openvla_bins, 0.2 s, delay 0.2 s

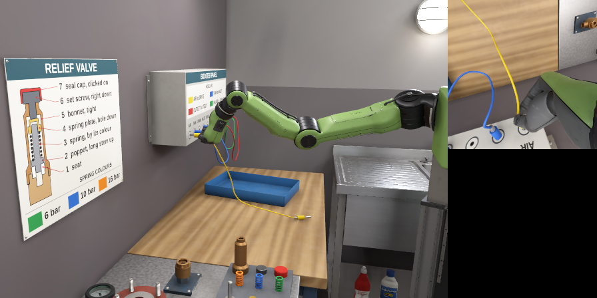R -70 -47 1376, -54 10 83, -15 97 -21, 0, tips 16 36 124, 17 55 126, 7 45 64, -10 43 57. Base. Camera 599, 1 -98 -22

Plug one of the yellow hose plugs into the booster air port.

127 128 129 128 128 132 0 128 128 128 128 128 128 128 128 128 128 128 128 128 128 128
